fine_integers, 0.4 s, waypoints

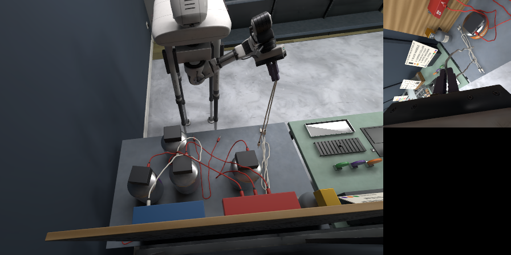R 579 330 1344, 55 30 -78, -39 -73 -56, 5. Base. Camera 1147 -26 1910, -54 -3 -84, 8 99 -9
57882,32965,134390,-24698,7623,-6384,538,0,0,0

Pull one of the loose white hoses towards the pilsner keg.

57898,32973,134385,-24697,7622,-6386,0,-38,-19,0
